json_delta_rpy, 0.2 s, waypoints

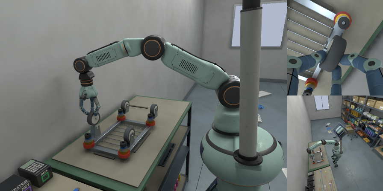R 633 121 194, -2 0 -100, 99 -11 -2, 21, tips 0 -25 147, 12 10 144, -12 10 144. Base. Camera 15 852 607, 38 -86 -34, -92 -39 -4

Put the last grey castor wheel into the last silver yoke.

{"arm": {"position": {"x": -0.9, "y": 0.3, "z": -18.0}, "grip": 0.05, "thumb": {"thumb_x": 0.0, "thumb_y": 20.7, "thumb_z": -8.9}, "index": {"index_x": -0.3, "index_y": -14.7, "index_z": -4.0}, "middle": {"middle_x": 0.9, "middle_y": -15.0, "middle_z": -4.2}}, "base": {"forward": 0.0, "left": 0.2, "turn_left": 0.0}}
